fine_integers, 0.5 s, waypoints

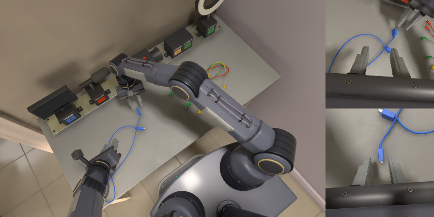R 534 40 62, -39 10 -92, 21 98 1, 30. L 407 214 172, 58 -42 -70, -15 -89 42, 37. Base. Camera 155 119 954, 31 -17 -94, -57 -82 -4
53360,3981,6216,-2845,-27215,-778,2957,40692,21403,17225,25331,-24,8660,3669,0,0,0

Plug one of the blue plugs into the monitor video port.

53623,4181,5746,-2573,-27464,-505,2957,40684,21370,17239,25331,-31,8662,3669,-8,-14,1
